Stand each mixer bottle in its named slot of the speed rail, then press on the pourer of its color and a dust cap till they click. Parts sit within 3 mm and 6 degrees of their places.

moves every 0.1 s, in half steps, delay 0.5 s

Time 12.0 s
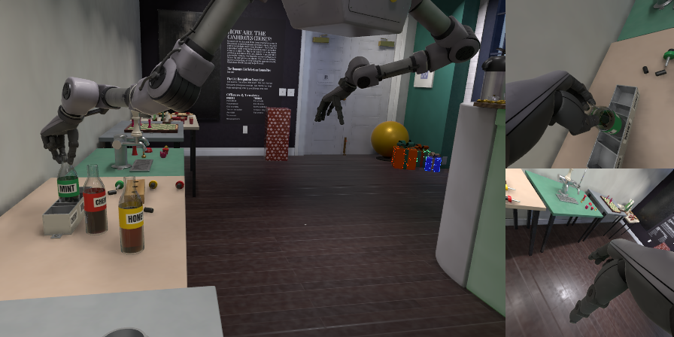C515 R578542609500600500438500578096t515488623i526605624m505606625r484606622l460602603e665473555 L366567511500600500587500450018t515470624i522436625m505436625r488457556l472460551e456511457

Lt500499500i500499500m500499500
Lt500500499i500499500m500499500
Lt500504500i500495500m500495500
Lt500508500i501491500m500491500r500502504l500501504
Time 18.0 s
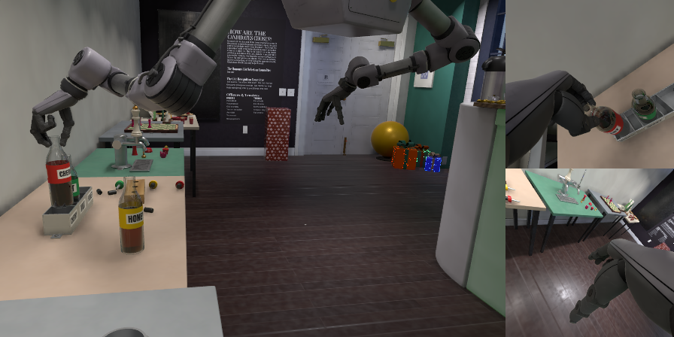C515 R578542609500600500438500578096t515488623i526605624m505606625r484606622l460602603e665473555 L371550488500600499599500517018t515471624i522437625m505438625r488457556l472460551e459511441

L498552500
L500556500
L500554500
L500540500
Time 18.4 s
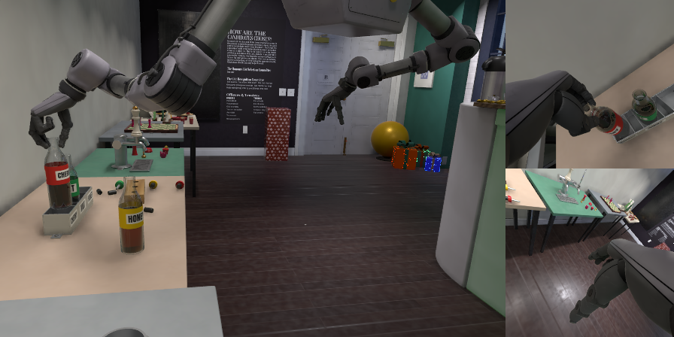C515 R578542609500600500438500578096t515488623i526605624m505606625r484606622l460602603e665473555 L370552488500600499598500517018t515471624i522437625m505438625r488457556l472460551e459511441

L500524500
L500510500
hold
hold
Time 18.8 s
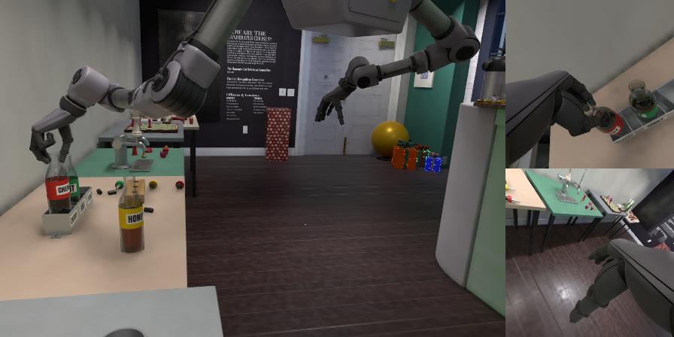C515 R578542609500600500438500578096t515488623i526605624m505606625r484606622l460602603e665473555 L370564488500600500598500517018t515471624i522437625m505438625r488457556l472460551e462514445

L500504498t504469488i499518494m500516492
Lt501489497i500506498m500506498
L500504500t500501500i500499500m500499500
hold
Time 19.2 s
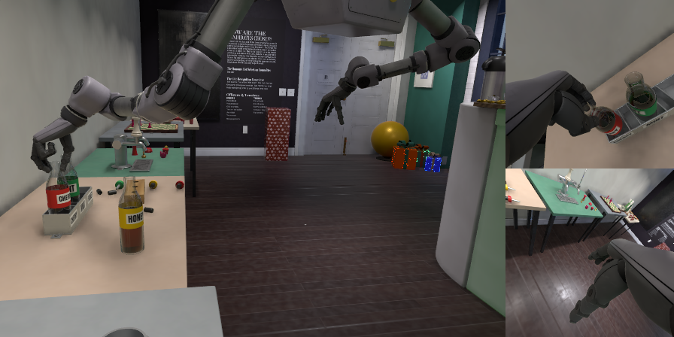C515 R578542609500600500438500578096t515488623i526605624m505606625r484606622l460602603e665473555 L370567488500600500598500517018t515471624i522437625m505438625r488457556l472460551e462514446

Li500499500m500499500
Lt500500499m500499500
Lt500502500i500498500m500497500
Lt500505500i501493500m500492500r500501503l500501502
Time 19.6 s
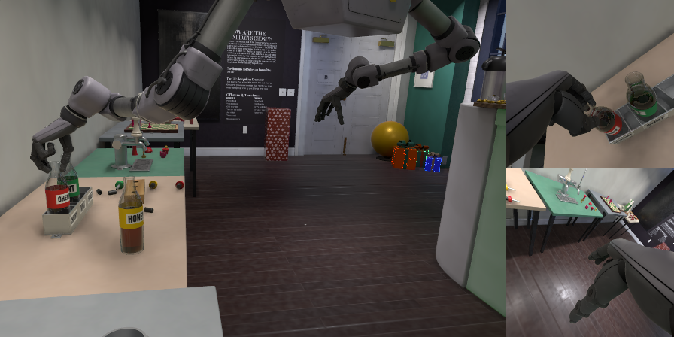C515 R578542609500600500438500578096t515488623i526605624m505606625r484606622l460602603e665473555 L370567488500600500598500517022t515473624i522436625m505437625r488457556l472460551e462514446

Lt500502501i500495500m500496500r500501505l500501504
L500486500t500503501i500495500m500495500r500501505l500501504
L500468500t501505500i501495500m500495500r500501505l500501505
L512448493t501508500i501492500m500491500r500501505l500501504
